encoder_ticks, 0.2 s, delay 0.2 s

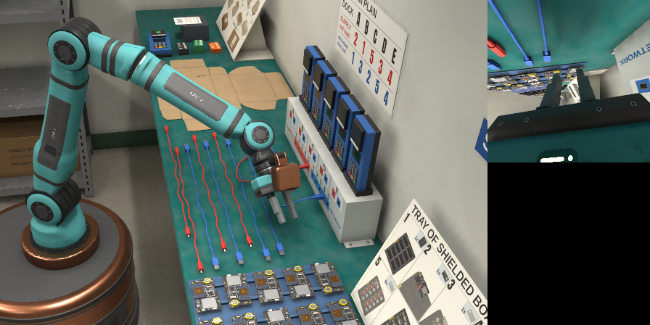R joints 29 11 104 -54 39 79, 707 -487 72, 23 -71 -66, 95 31 1, 27. Base. Camera 305 -1656 1098, 19 80 -57, 98 -21 3
2377,2175,3230,1431,2490,2951,27,0,0,2048

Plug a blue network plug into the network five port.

2381,2204,3200,1417,2617,3067,27,0,0,2048
